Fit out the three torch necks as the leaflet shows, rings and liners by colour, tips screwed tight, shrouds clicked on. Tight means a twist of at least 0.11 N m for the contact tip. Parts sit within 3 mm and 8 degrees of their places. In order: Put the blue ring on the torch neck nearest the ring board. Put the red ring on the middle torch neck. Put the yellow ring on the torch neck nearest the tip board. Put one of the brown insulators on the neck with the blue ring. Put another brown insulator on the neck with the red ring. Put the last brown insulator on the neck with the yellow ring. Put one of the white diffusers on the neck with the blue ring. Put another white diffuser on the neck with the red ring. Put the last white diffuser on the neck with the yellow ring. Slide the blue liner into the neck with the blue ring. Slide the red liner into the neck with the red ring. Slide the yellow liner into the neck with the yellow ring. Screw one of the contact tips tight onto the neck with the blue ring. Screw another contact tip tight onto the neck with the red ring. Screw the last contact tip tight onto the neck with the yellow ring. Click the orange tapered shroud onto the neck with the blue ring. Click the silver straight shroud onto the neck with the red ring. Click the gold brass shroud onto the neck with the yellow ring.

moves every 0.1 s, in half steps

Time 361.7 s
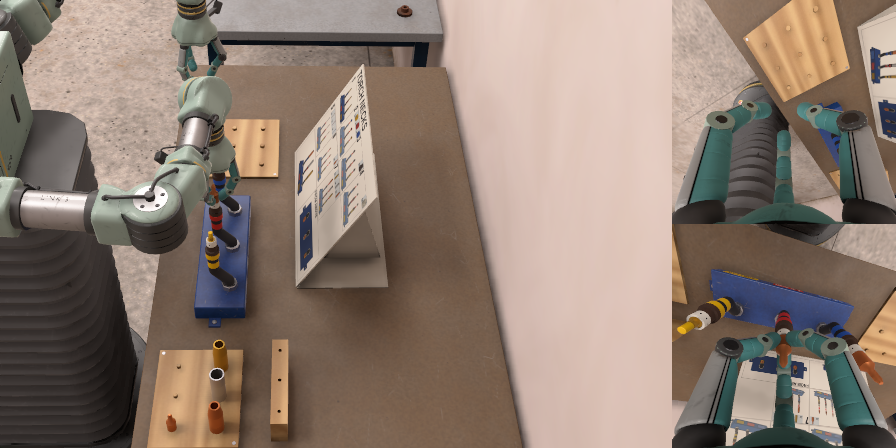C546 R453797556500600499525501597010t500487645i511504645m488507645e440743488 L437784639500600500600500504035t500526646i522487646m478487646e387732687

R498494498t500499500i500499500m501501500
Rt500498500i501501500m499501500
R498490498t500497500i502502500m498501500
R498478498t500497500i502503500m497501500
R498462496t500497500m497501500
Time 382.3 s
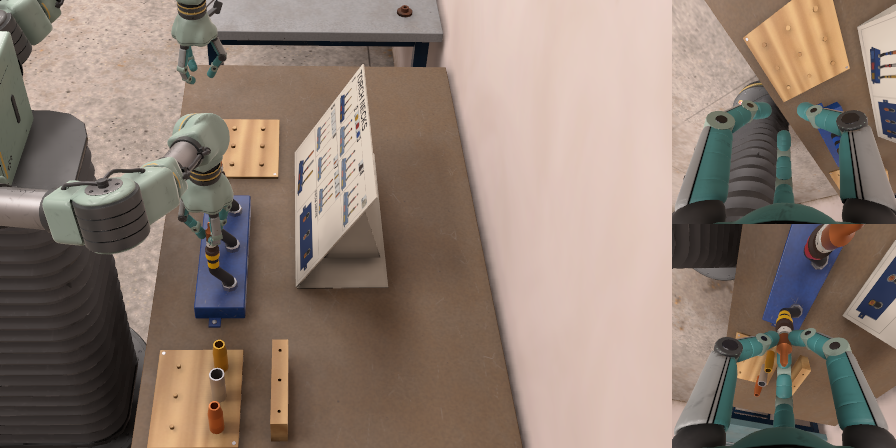C546 R454797530500600500598500479012t500485646i513506646m488507645e430721466 L437784639500600500600500504035t500526646i522487646m478487646e387733687

R498496498500642498500t500512494i483492490m513492491
R498496498500644500500t500513493i482491489m516492490
R498496498502644500500m515493491
R498496498500644500500i483490489
R500496498500644498500
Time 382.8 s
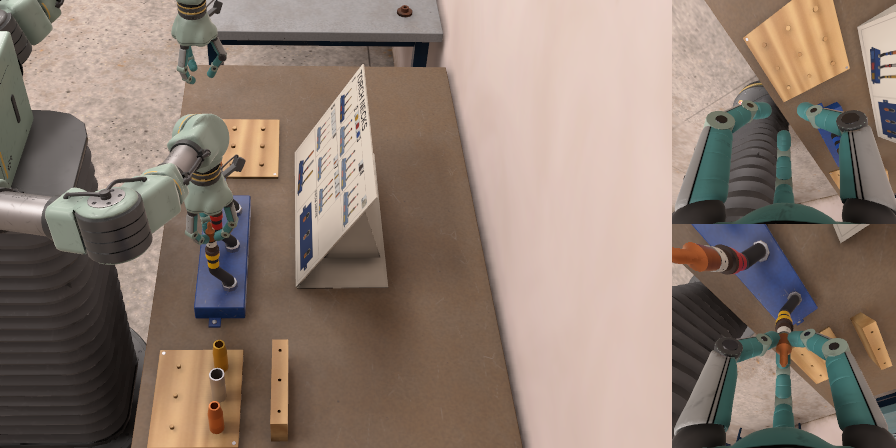C546 R454797530500600500531500405011t500486645i512507646m488506645e431724464 L437784639500600500600500504035t500526646i522487646m478487646e387733687

R500496498500644500500
R500496498500644498500
R500496498500644500500
R500496498500642500500
R500496496500644500500
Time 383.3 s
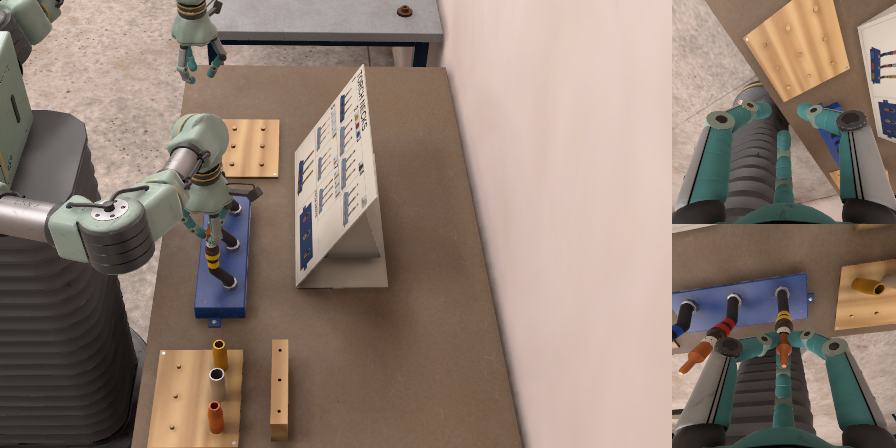C546 R454797530500600500434500425011t500486645i512507646m488506645e432729464 L437784639500600500600500504035t500526646i522487646m478487646e387733687

R500496496500644500500
R498494496500644500500
R498496496500644500500
R498496496500644500500
R498496496498644500500i483489489m516493491
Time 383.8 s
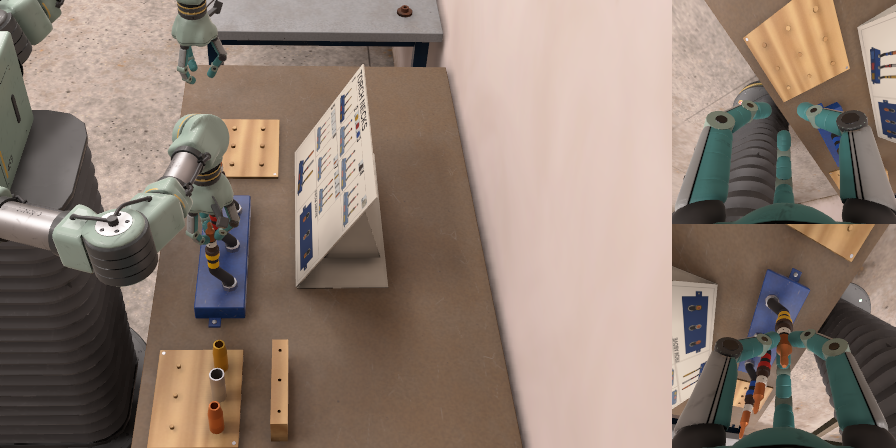C546 R454797530500600500402500519011t500486645i512507646m488506645e432734463 L437784639500600500600500504035t500526646i522487646m478487646e387733687

R498494496498642500500
R498494496500642500500
R498496496500644500500
R498496496500644500500
R498496498500644500500
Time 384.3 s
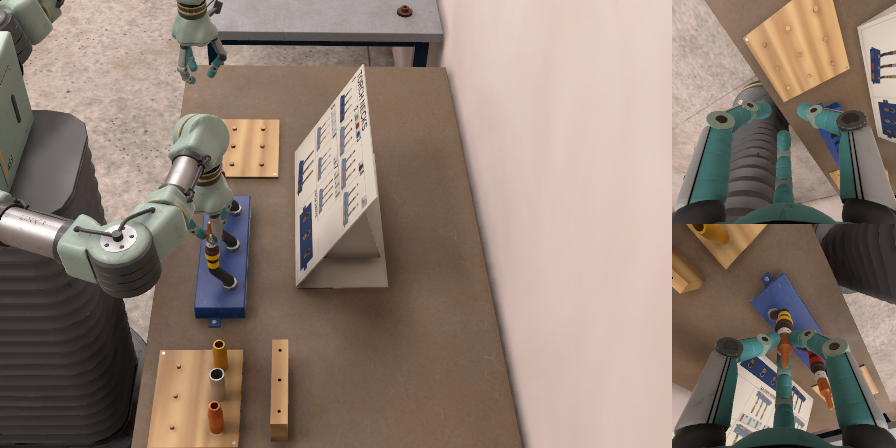C546 R454797530500600500467500594011t500487645i512507646m488507645e433740463 L437784639500600500600500504035t500526646i522487646m478487646e387733687

R498496498500644500500
R498494498500636500500
R498494498500596500500
R498494498500552500500
Rt500509496i484491491m513494493
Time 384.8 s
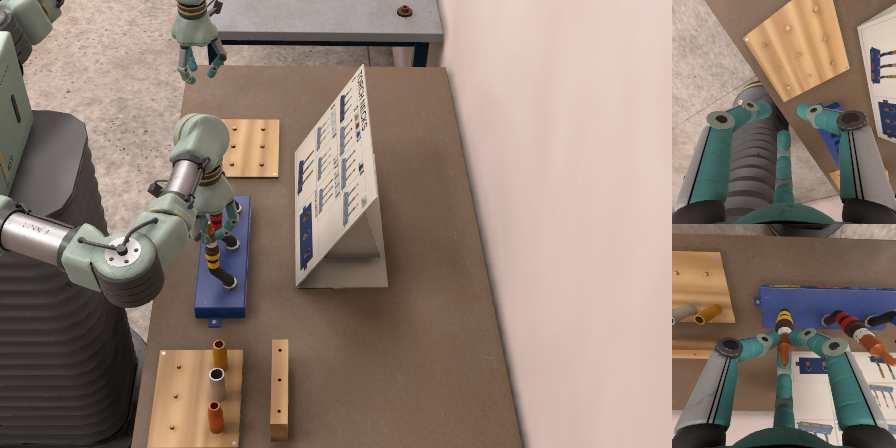C546 R454797530500600500547500588011t500487645i513507646m489507645e433746463 L437784639500600500600500504035t500526646i522487646m478487646e387733687

Rt500507497i487493493m510496495
Ri487492492
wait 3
R496494498
hold
hold
R496494498500494500500t500504498i493496496m505498497
R496494498500488500500t500499500i500499500m501500500
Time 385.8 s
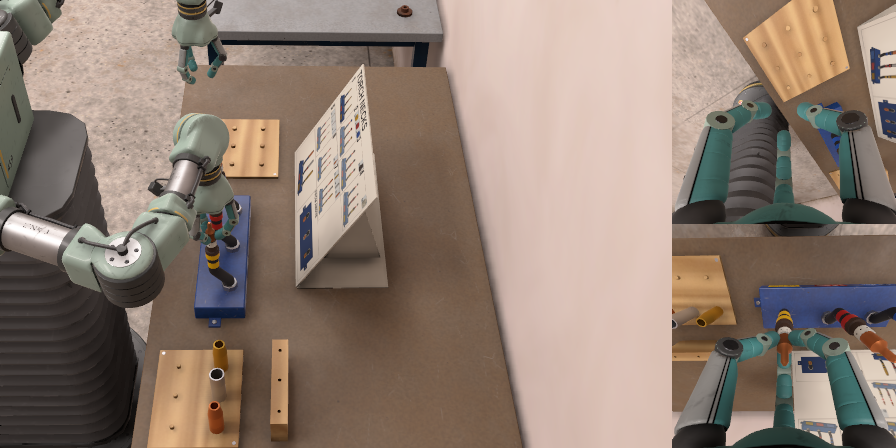C546 R454797530500600500548500588012t500486646i513507646m489507646e433746463 L437784639500600500600500504035t500526646i522487646m478487646e387733687

R496494498500474500500t500498500i501501500m499501500
R496496498500458500500t500497500i502501500m498501500
R496498498500426500500t500496500i503502500m497502500
R498500498500396500500i503502500m498502499
R498498498500374500500i503501500m498502499
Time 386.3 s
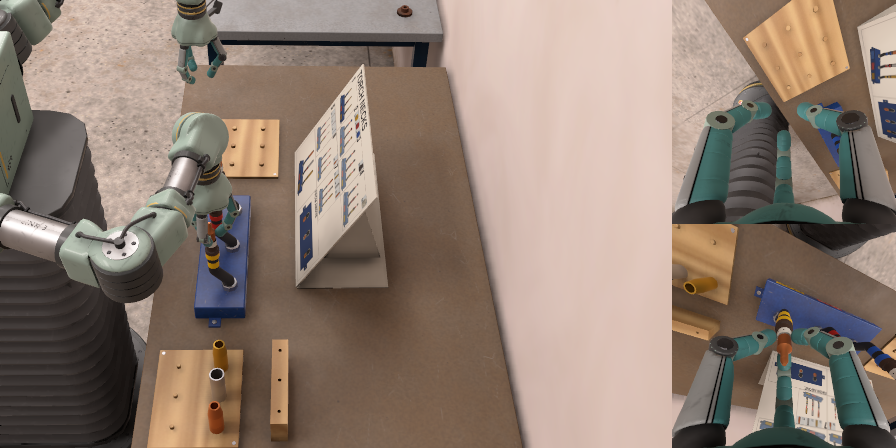C546 R454796530500600500502500600021t500481646i517509647m485509646e433743463 L437784639500600500600500504035t500526646i522487646m478487646e387733687

R498498498500366500500t500499500i502501500m498501500
R498498498500364500500t500499501m498501501
R498498498500364500500t500498501i501501500m498501501
R498498498502364500500
R498498498502362500500t500499500
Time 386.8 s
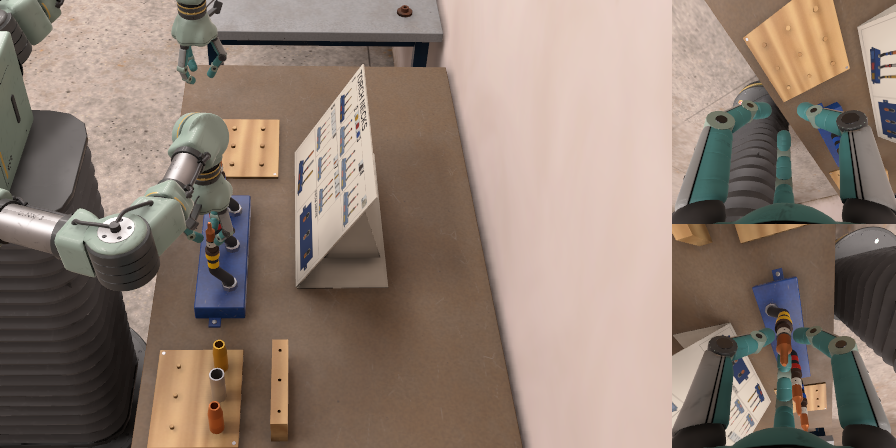C546 R454796530500600500417500556026t500479647i518510647m482511646e432736463 L437784639500600500600500504035t500526646i522487646m478487646e387733687

R498498498502362500500
R498496498500362500500m499500500
R498496498500364498500
R496496498500364500500
R496498498500364500500
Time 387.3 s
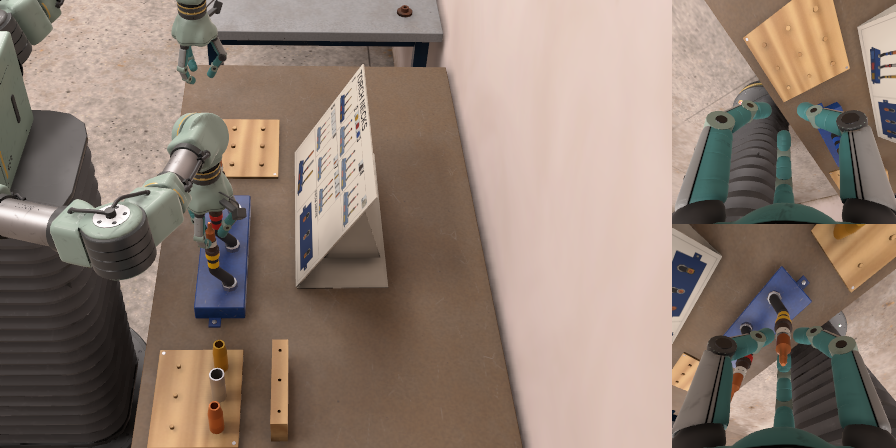C546 R454796530500600500408500461026t500479647i518510647m482511646e432730463 L437784639500600500600500504035t500526646i522487646m478487646e387733687

R498498498500362500500
R498498498500362500500
R498498498500362500500
R498496498502362500500
R498498498502364500500
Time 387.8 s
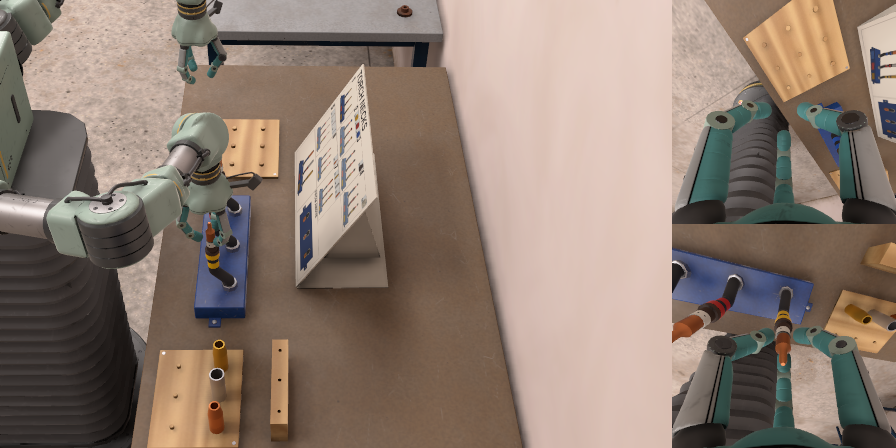C546 R454796530500600500483500401026t500479647i518510647m481511646e431726464 L437784639500600500600500504035t500526646i522487646m478487646e387733687

R498498498502364500500
R498498498500362500500
R498498498500362500500
R498496498500362500500
R498496498500364500500
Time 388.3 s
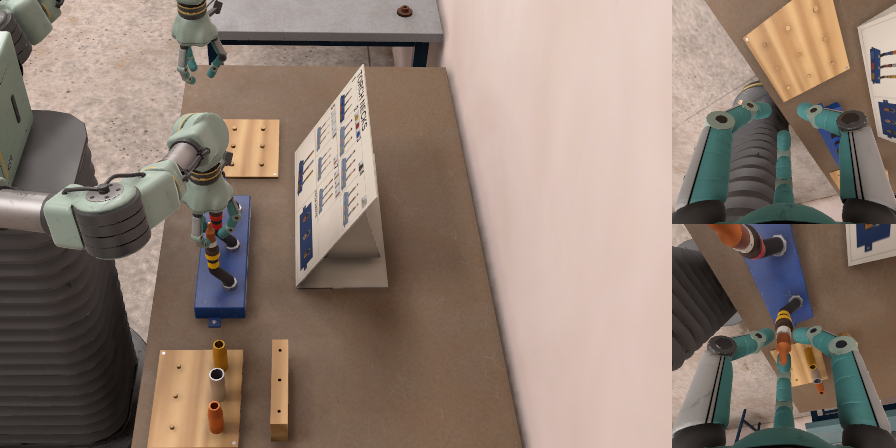C546 R454796530500600500574500432026t500479647i518510647m481511646e430722465 L437784639500600500600500504035t500526646i522487646m478487646e387733687

R496498498500364500500
R498498498500362500500
R498498498500362500500
R498498498500362500500
R498498498500370500500
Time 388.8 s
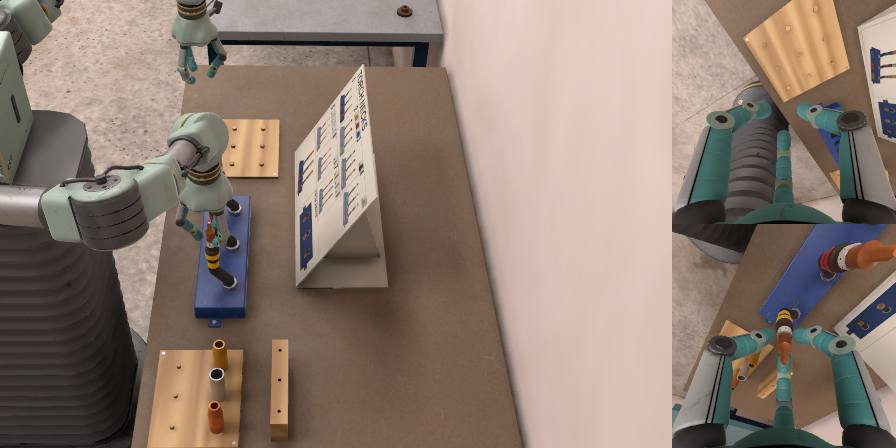C546 R454796530500600500597500525026t500479647i518510647m481511646e430719466 L437784639500600500600500504035t500526646i522487646m478487646e387733687

R498498498500408500500
R498498498502450500500
hold
hold
hold
hold
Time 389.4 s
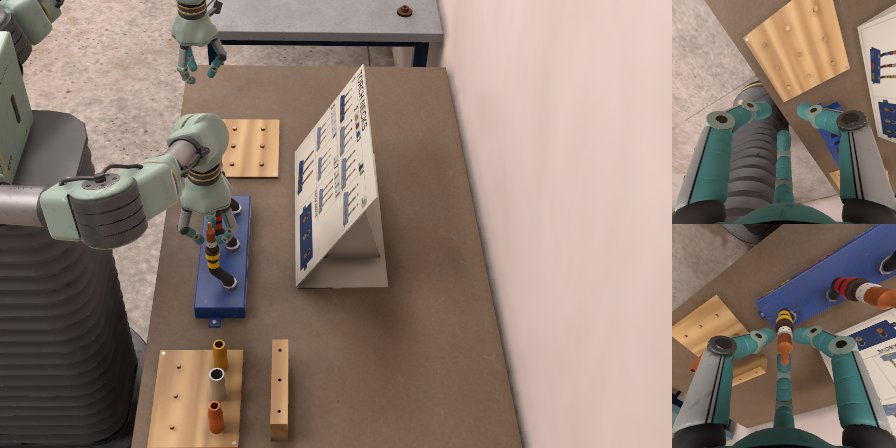C546 R454796530500600500585500553026t500479647i518510647m481511646e430718466 L437784639500600500600500504035t500526646i522487646m478487646e387733687

hold
hold
hold
R498500498
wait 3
R496498498500502500500t500504500i496498500m503498500
R496498498500506500500t500505500i495498500m504498500
R496498498500512500500t500505500i495498500
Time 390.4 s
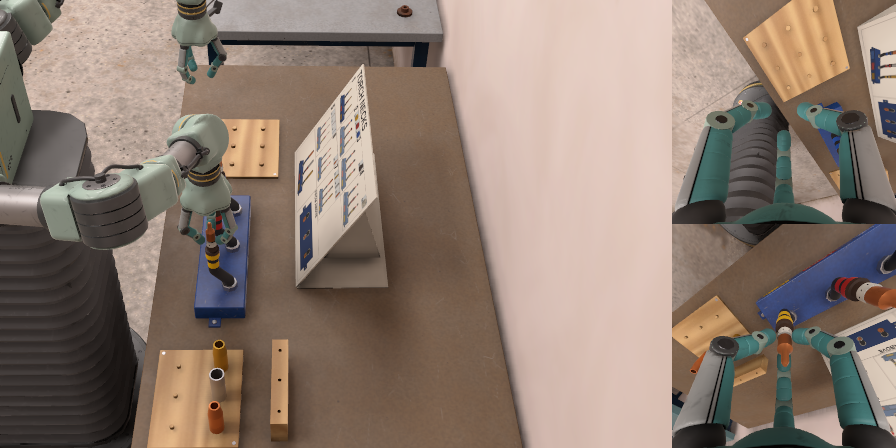C546 R454797530500600500585500552021t500482647i516509647m483510646e430718466 L437784639500600500600500504035t500526646i522487646m478487646e387733687

R498496498500522500500t500505500i495497500m504498500
R498496498500542500500t500504500m504498500
R498498498500564500500i500500499m504498500
R498498498500594500500t500504498i494497497m504497498
R498498498500620500500t500507496i489495494m507495495
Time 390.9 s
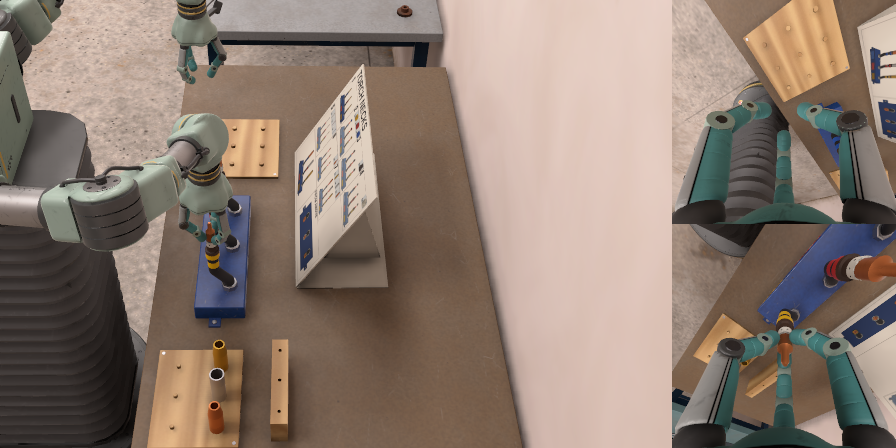C546 R454797530500600500598500520014t500486647i514507647m488508647e430719466 L437784639500600500600500504035t500526646i522487646m478487646e387733687

R498498498500636500500t500509495i486493493m509494494
R498498498500642500500t500511494i484492491m511493493
R498496498500644500500t500512493i482491489m513493492
R498496498500644500500t500514492i481490488m515492490
R500496498500644498500
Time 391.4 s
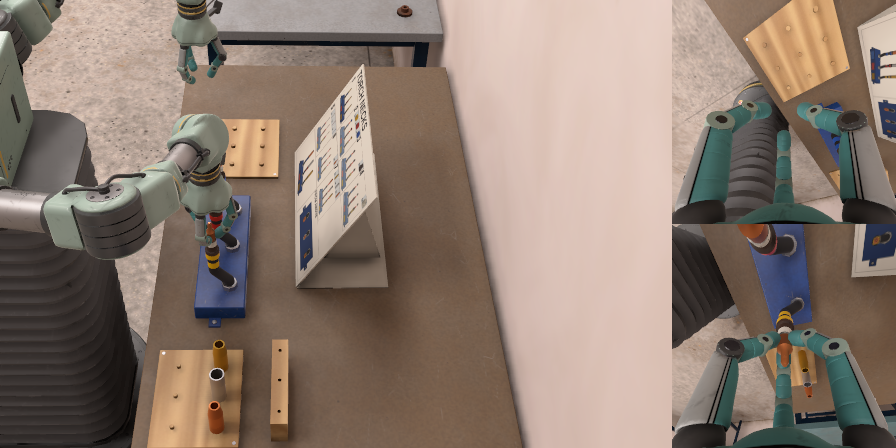C546 R454797530500600500569500428011t500487646i513507646m488506645e430722465 L437784639500600500600500504035t500526646i522487646m478487646e387733687

R500496496500644498500
R500496496500644500500m515493491
R500496496500644500500
R498496496500644500500
R498496496500644500500
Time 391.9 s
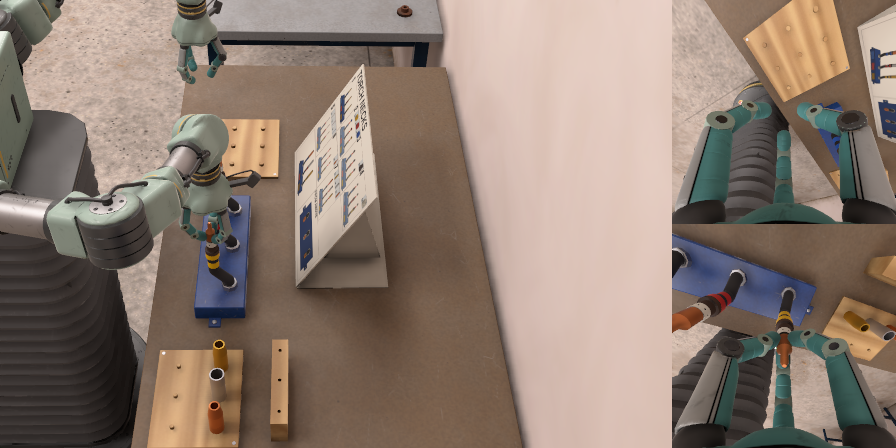C546 R454797530500600500472500404011t500487646i512507646m488506645e431727464 L437784639500600500600500504035t500526646i522487646m478487646e387733687

R498496496500646500500
R498496496500646500500
R498494496500644500500
R498496496500644500500
R496496496500644500500i482489489m516494491
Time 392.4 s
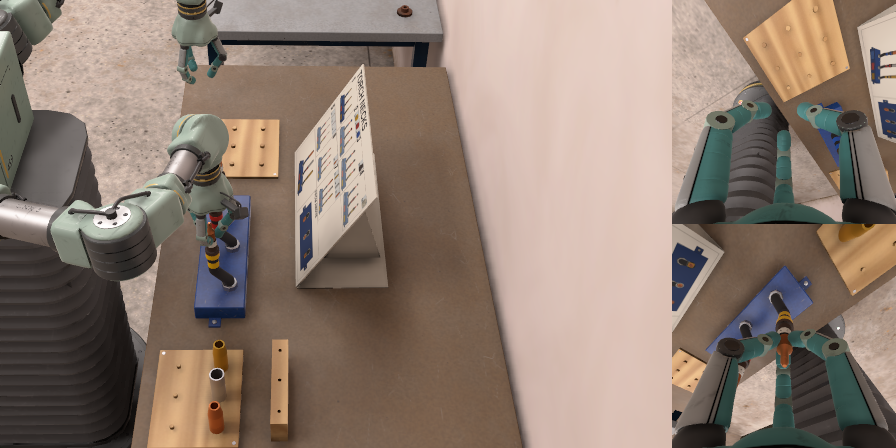C546 R454797530500600500403500476011t500487646i512507646m488506645e432731463 L437784639500600500600500504035t500526646i522487646m478487646e387733687

R496494496500644500500
R496494496500644500500
R496496496500644502500
R496494496500644502500
R496496496500644500500
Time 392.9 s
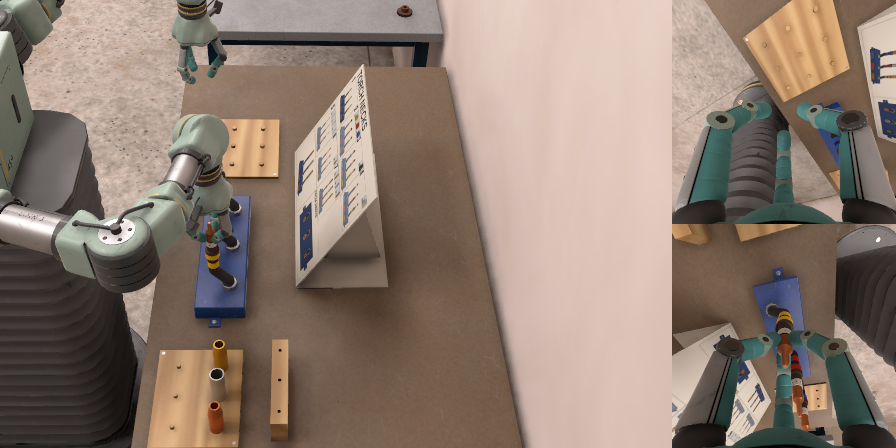C546 R454797530500600500423500564011t500487645i512507646m488507645e432737463 L437784639500600500600500504035t500526646i522487646m478487646e387733687

R496494498500644500500
R496494498500644500500
R496494498500644500500
R496494498500638500500
R496496498500598500500t500513493i482488488
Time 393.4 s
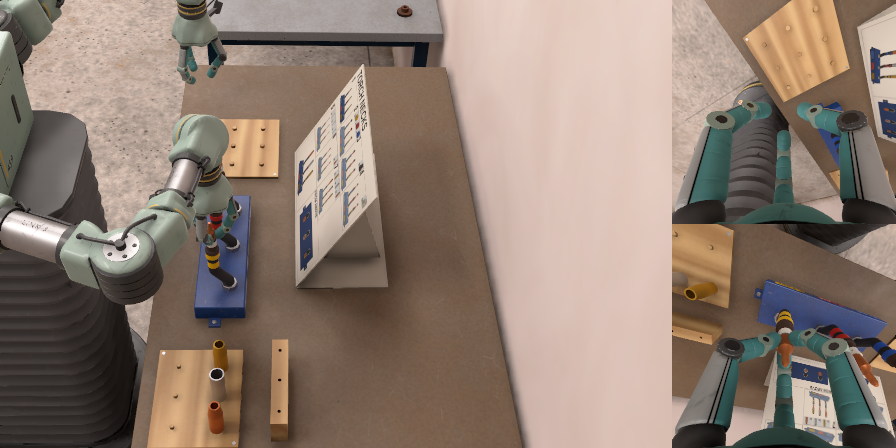C546 R454797530500600500527500596011t500487645i513507646m488507645e433744463 L437784639500600500600500504035t500526646i522487646m478487646e387733687

R496494498500554500500
Rt500511495i484489490m513495493
Rt500508496i487491492m511496495
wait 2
R498496498
Rt500507497i490493495m508497496
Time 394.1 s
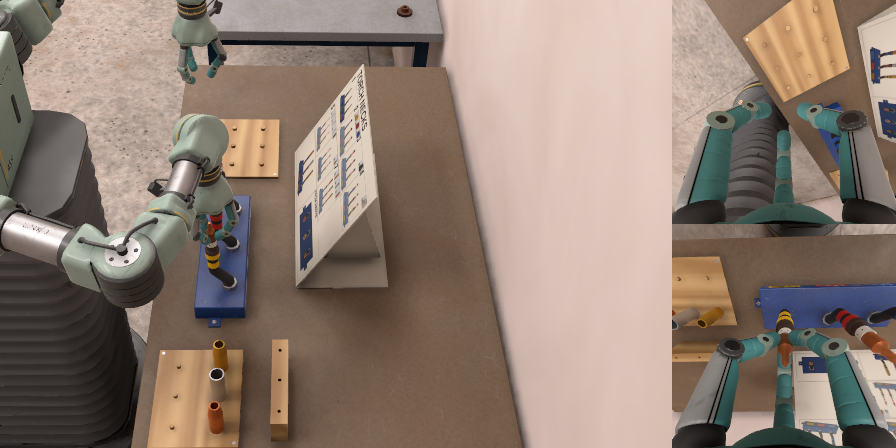C546 R454797530500600500549500587011t500487646i513507647m488507646e433746463 L437784639500600500600500504035t500526646i522487646m478487646e387733687

R498496498500494500500t500502499i496498498m503499499
R498496500500486500500t500499500i501500500m499500500
R498496500500474500500t500498500i502501500m498501500
R498498500500458500500t500497500i503501500m497502500
R496498498500426500500t500496500i503502500m497503500
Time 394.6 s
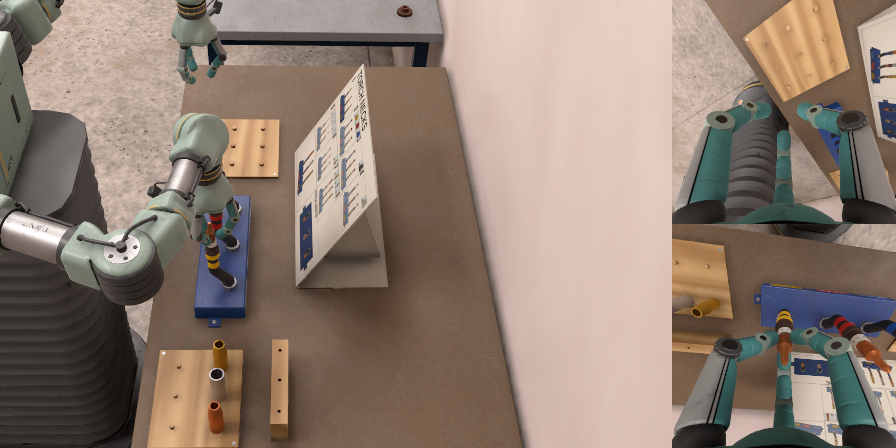C546 R454797530500600500533500595018t500484646i516508647m486509646e433745463 L437784639500600500600500504035t500526646i522487646m478487646e387733687

R496500498500396500500t500495500i504503500m496503500
R498498498500374500500
R498498498500366500500
R498498498502364500500t500499500
R498498498502362500500
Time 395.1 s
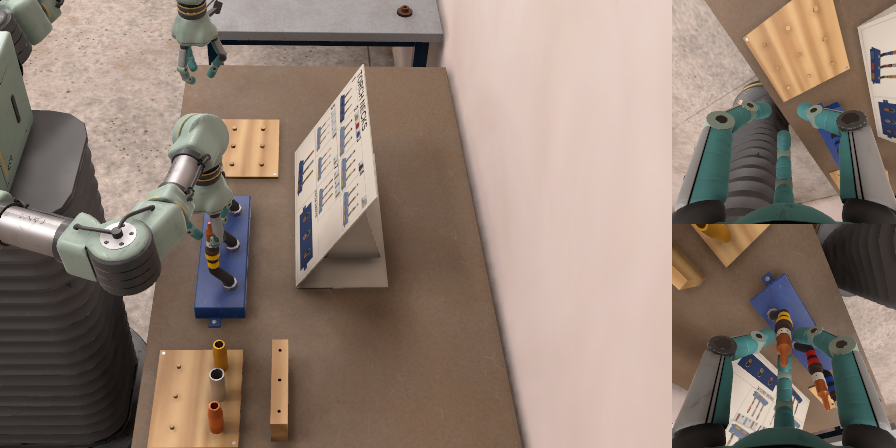C546 R454797530500600500445500584026t500479646i519511647m482511646e433739463 L437784639500600500600500504035t500526646i522487646m478487646e387733687

R498498498500362500500
R498496498500362500500
R496496498500362500500
R498498498500364500500
R498498498500364500500
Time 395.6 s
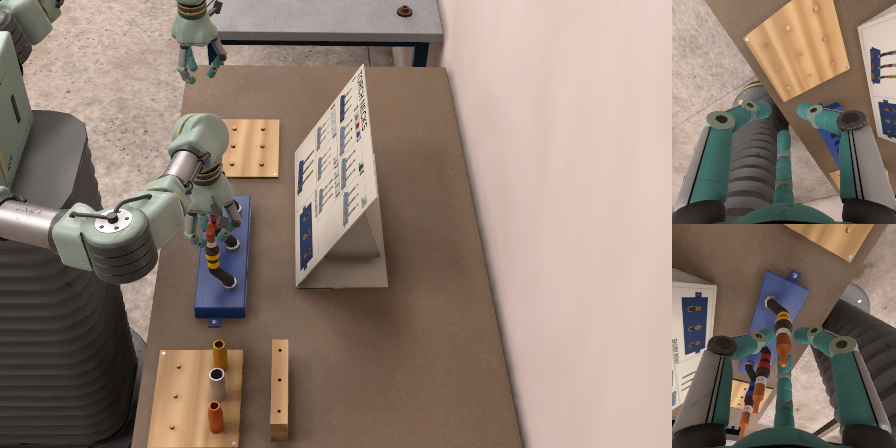C546 R454797530500600500400500509026t500479646i519511647m482511646e432733463 L437784639500600500600500504035t500526646i522487646m478487646e387733687

R498498498502362500500
R498496498502362500500
R498498498502362500500
R498496498500362500500
R496498498500362500500
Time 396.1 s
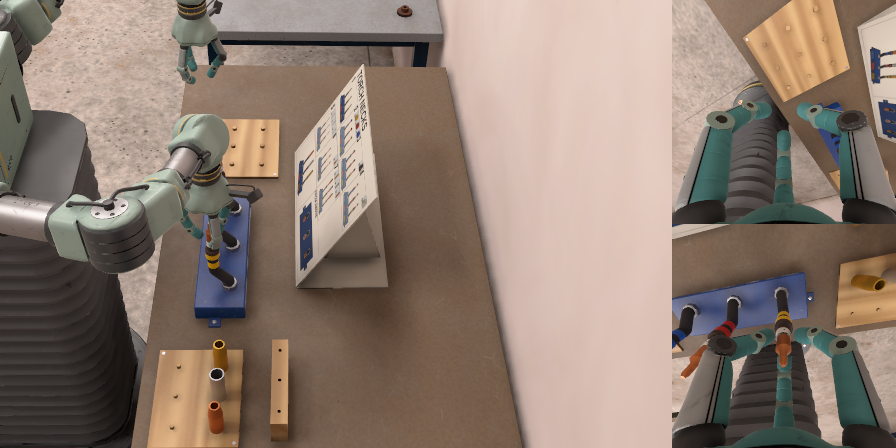C546 R454797530500600500447500415026t500479646i519511647m482511646e431728464 L437784639500600500600500504035t500526646i522487646m478487646e387733687

R498496498500364498500
R498498498500364500500
R498498498500362500500
R498498498500362500500
R496498498502362500500
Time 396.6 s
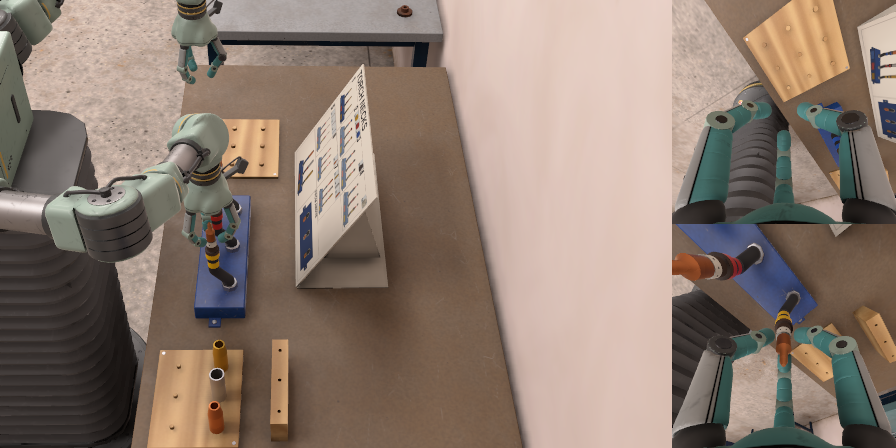C546 R454797530500600500542500409026t500479646i519511647m482511646e431723465 L437784639500600500600500504035t500526646i522487646m478487646e387733687

R498498498502362500500
R498498498500362500500
R498498498500364500500
R498496498500364500500
R498498498500364500500
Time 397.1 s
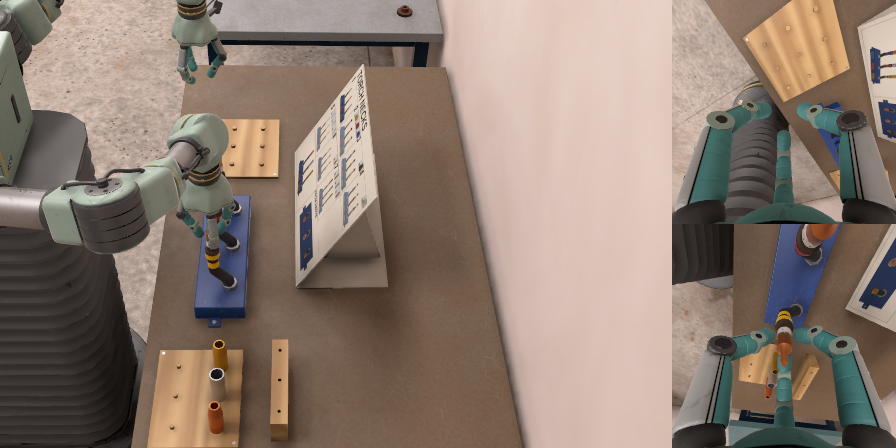C546 R454797530500600500599500486026t500479646i519511647m482511646e430720466 L437784639500600500600500504035t500526646i522487646m478487646e387733687

R498498498500362500500
R498498498500370500500
R498498498500406500500
hold
hold
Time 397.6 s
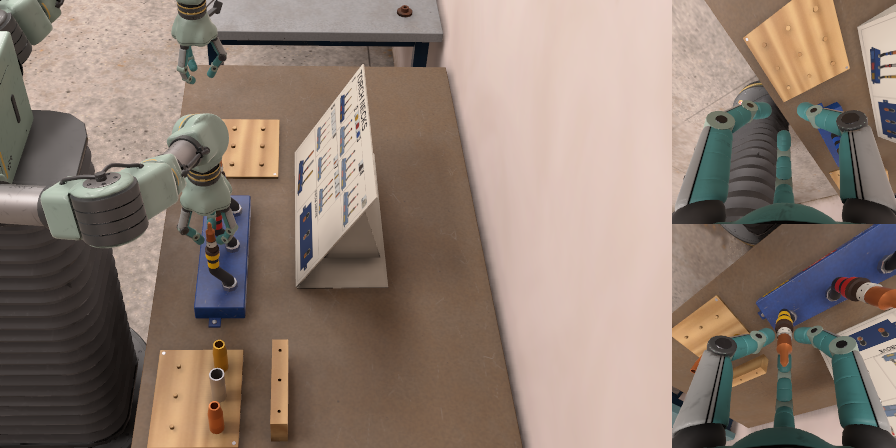C546 R454797530500600500584500554026t500479646i519511647m482511646e430718467 L437784639500600500600500504035t500526646i522487646m478487646e387733687

R498498498500494500500
hold
hold
hold
R496496498500504500500t500504500i495497499m503498500
R496498498500508500500
